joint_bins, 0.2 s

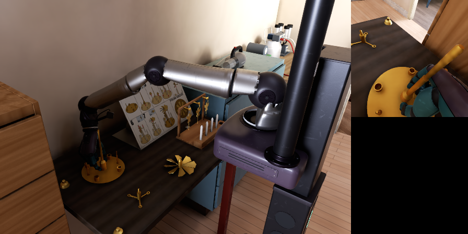R joints -21 86 -2 35 30 78 -96, 570 273 32, -22 -27 -94, -37 91 -17, 19, tips 15 23 124, 15 71 125, 6 43 74, -10 40 66, -22 39 60. Torso joints 765. Base. Camera -196 796 740, 53 -69 -49, -79 -62 2

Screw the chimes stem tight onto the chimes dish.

128 128 128 128 128 128 128 38 128 130 128 127 125 128 128 128 128 128 128 128 128 128 128 128 128 128 128
